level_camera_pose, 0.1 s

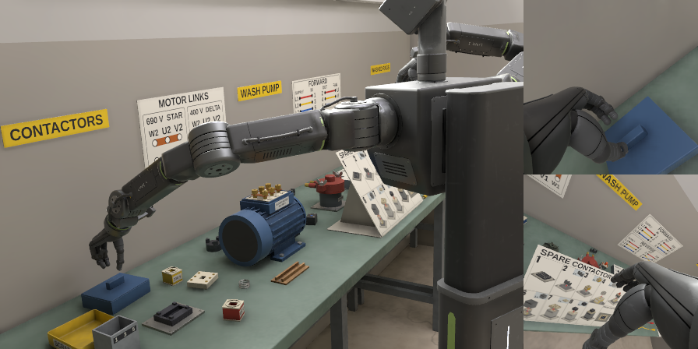R 442 167 1618, 0 100 0, -50 0 86, 81, tips 13 -10 103, 18 89 104, 3 90 105, -11 90 102, -24 88 86. L -412 503 1223, 0 100 1, 87 0 -49, 34, tips 12 -16 104, 20 -63 106, 5 -62 105, -9 -34 56, -18 -33 50. Base. Camera 599, -2 23 97, 100 7 0
R610542654500600500450500586081t500500500i500500500m500500500r500500500l500500500 L397626556500600501587500451034t500500500i500500500m500500500r500500500l500500500 B500500500

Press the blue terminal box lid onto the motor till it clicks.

L397633556500600501587500451034i501500499m500499500r500501499
